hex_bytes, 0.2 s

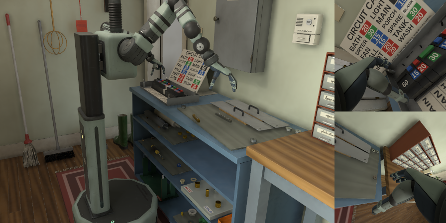R 239 318 1203, 0 100 0, 98 0 -22, 81, tips 13 -10 103, 18 89 104, 3 90 105, -11 90 102. L -63 450 2096, 2 100 0, -90 1 -44, 81, tips 13 11 103, 20 -89 104, 5 -90 105, -8 -34 55. Base. Camera 566, 0 33 94, 100 -1 0

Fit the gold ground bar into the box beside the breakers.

80D7F57F77FA7FB8000008008008008008008008008008008008008007F080380580080080000080080080080080080080080080080080080080D7D5787
